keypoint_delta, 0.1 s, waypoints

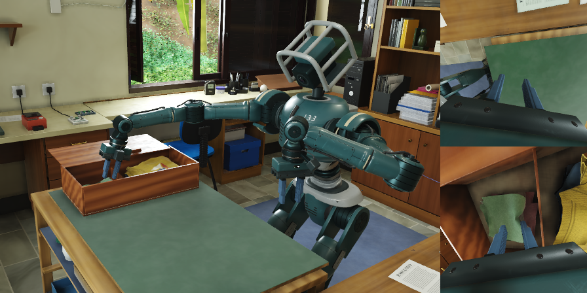R -408 670 1583, -25 96 -13, 78 28 56, 30. L 217 537 1139, 0 100 0, -96 0 -27, 38. Base. Camera 764, 1 32 95, 100 -3 0

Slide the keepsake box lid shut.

R502486499500500499500500499 L500500500 B500500500
